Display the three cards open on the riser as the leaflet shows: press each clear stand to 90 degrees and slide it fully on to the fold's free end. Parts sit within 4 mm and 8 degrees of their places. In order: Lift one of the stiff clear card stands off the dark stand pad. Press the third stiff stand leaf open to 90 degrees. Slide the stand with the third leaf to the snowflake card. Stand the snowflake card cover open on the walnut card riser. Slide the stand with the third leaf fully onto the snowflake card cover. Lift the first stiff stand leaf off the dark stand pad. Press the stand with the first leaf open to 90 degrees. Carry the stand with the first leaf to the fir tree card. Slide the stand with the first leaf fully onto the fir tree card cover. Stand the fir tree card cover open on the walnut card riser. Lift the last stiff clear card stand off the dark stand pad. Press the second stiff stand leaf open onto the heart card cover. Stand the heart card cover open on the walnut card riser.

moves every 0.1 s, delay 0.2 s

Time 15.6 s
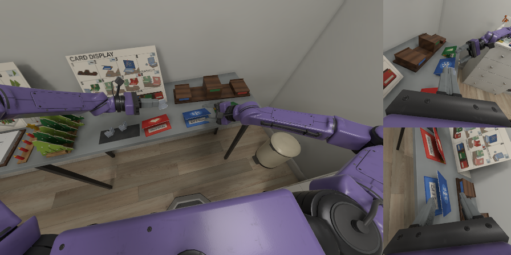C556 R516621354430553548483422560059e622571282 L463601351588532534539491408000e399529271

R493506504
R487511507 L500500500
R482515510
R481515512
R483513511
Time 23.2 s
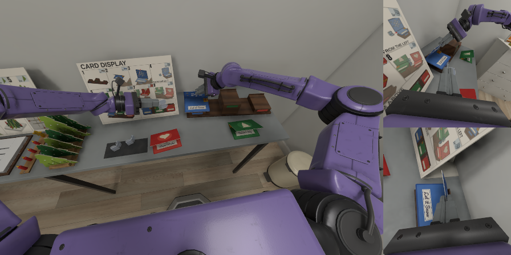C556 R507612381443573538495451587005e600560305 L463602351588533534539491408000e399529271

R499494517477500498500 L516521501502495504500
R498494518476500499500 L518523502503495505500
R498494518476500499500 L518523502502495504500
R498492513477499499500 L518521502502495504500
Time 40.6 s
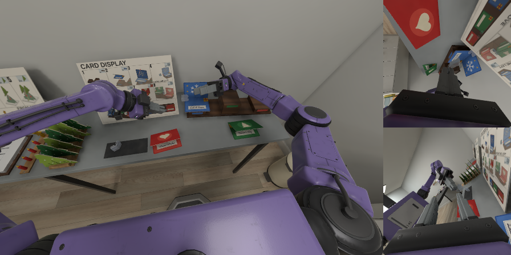C556 R505591357412492453458559569047e592583309 L471599339565567535485466593003e376556261

R487498493 L531482504520528494500
R489499494 L527484504518525494500
R491499494 L523486503515521495500
R493499495 L518489502512516496500
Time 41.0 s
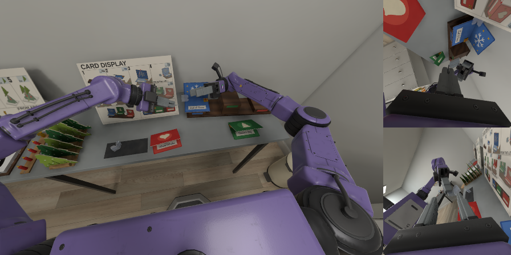C556 R501591354412491453457558569047e592583309 L482593341580555524513445583003e379563268

L512492501507510498500
L506496500504505499500
hold
R499500500
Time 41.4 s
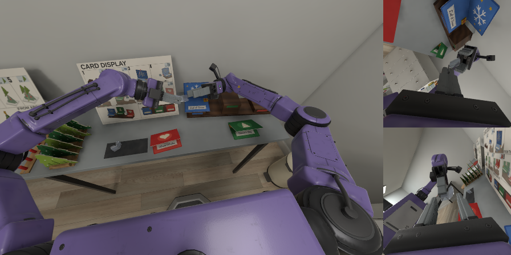C556 R498591353412491453457558569047e592583309 L489589342586548515526433570003e383568273

hold
hold
hold
R495499497
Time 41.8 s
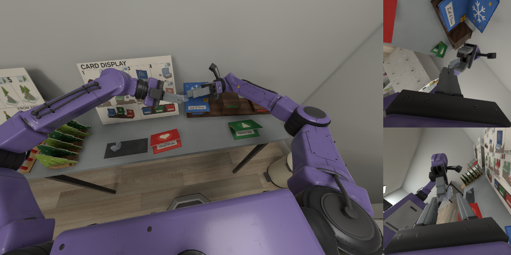C556 R498591353412491453457558569047e592583310 L489589342587548514527432568003e383568274

R490498494501499501500
R486498492
R486498492
R487499493
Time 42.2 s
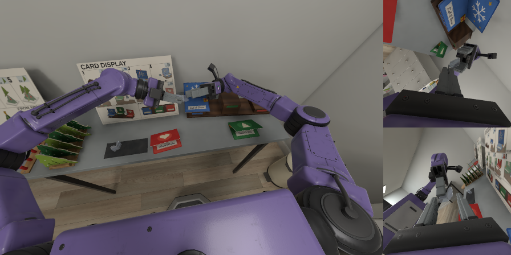C556 R496591352412491453457558569047e592583310 L489589342587548514527432569003e383568274

R489499494
hold
hold
R499500499
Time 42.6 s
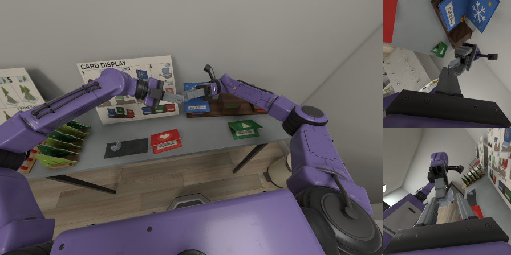C556 R492590350413491452456557569047e591582310 L489589342587548514527432569003e383568274

R500500499500500500460
R500500499500500500460
R500500500500500500460
hold
R500500500500500500460
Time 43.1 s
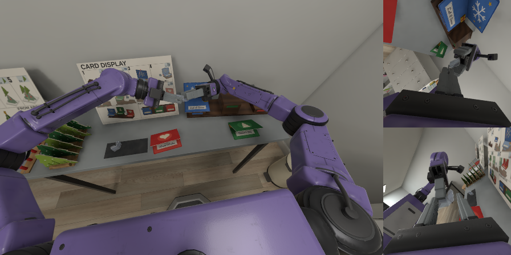C556 R491590349413491452456557569047e590582310 L489589342587548514527432569003e383568274

R500500499500500500486
hold
hold
L500500500500500500516
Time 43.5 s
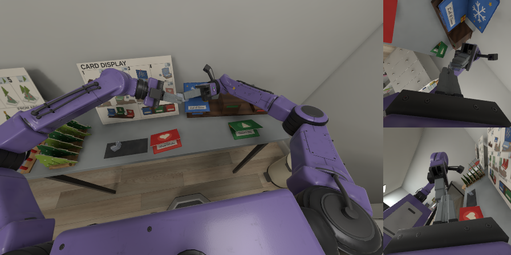C556 R491590349413491452456557569000e591582310 L489589342586548514527432569003e383568274

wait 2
R500499500
L499499499
L490494498
L479488496
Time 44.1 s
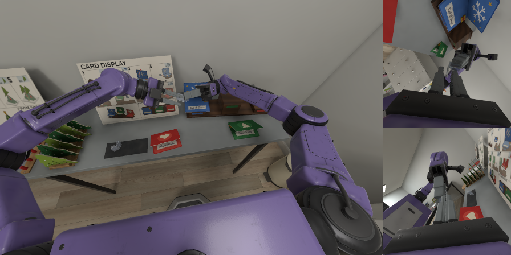C556 R491590349413491452456557569000e591582310 L489589342586548514527432569019e383568274

L474485496
L475486496
L484491497
hold
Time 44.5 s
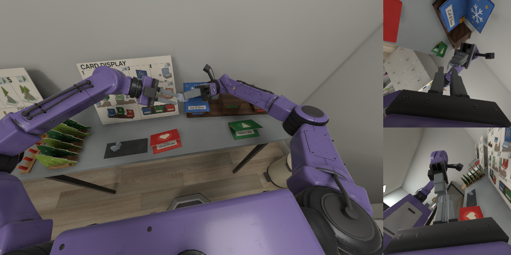C556 R491590349413491452456557569000e591582310 L484586341586548514527432569019e381567271

hold
hold
hold
B500500499
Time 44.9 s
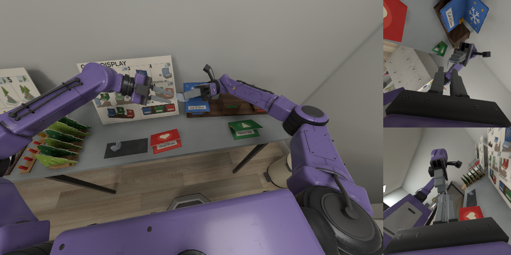C556 R491590349413491452456557569000e591582310 L480584340586548514527432569019e379567268

B500500493
R500500500 L500500500 B500500481
B500500467
R502500500 L502500500 B499500454
R503500500 B499500443
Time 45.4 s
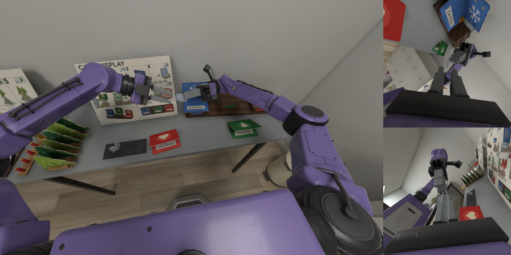C556 R491590349413491452456557569000e591582310 L480584340587548514527432569019e379567268

L502499500 B499500434
B499500427
R501500500 B499500423
Re501503499 L501500500 B499500421
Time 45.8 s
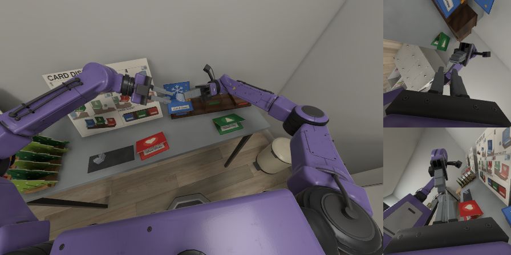C556 R491590349413491452456557569000e591582310 L480584340587548514527432569019e379567268

B499500423
B499500426
B500500433
B500500441
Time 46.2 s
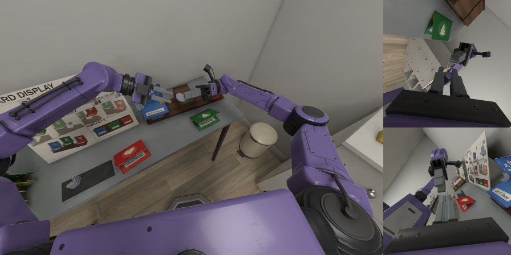C556 R492590349412491452456557569000e591583310 L480584340586548514527432569019e379567269

B500500452
B499500464
R498500499 L498500499 B499500478
hold
